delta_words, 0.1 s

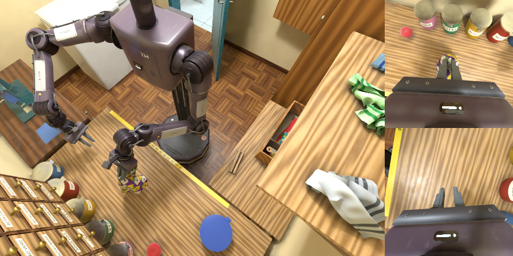R -607 930 344, 34 91 -24, -36 -11 -93, 21. L -336 784 135, -31 82 -49, -84 1 54, 9. Base. Camera 1879, -3 91 41, 100 4 0

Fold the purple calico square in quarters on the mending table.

R right 0 L left 1 up 6 away 1 tipnear 1 close 4 B500500500
